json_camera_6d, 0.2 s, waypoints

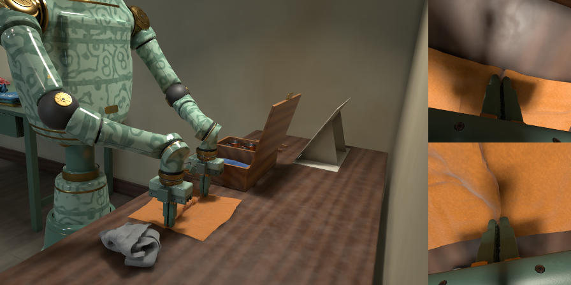R -124 220 1023, -7 96 27, 92 16 -35, 4. L -33 166 1233, -6 96 26, 92 16 -37, 2. Base. Camera 516, 7 -96 -28
{"right": {"position": [-0.124, 0.220, 1.023], "rotation": [0.376, -0.228, 0.898, 0.924, 0.164, -0.345], "gripper": 0.004}, "left": {"position": [-0.033, 0.166, 1.233], "rotation": [0.395, -0.219, 0.892, 0.917, 0.161, -0.366], "gripper": 0.002}, "base": [0.000, 0.000, 0.000]}

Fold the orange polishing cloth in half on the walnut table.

{"right": {"position": [-0.125, 0.224, 1.023], "rotation": [0.379, -0.226, 0.897, 0.923, 0.167, -0.348], "gripper": 0.006}, "left": {"position": [-0.033, 0.168, 1.234], "rotation": [0.393, -0.218, 0.893, 0.917, 0.162, -0.364], "gripper": 0.000}, "base": [0.000, 0.000, 0.000]}
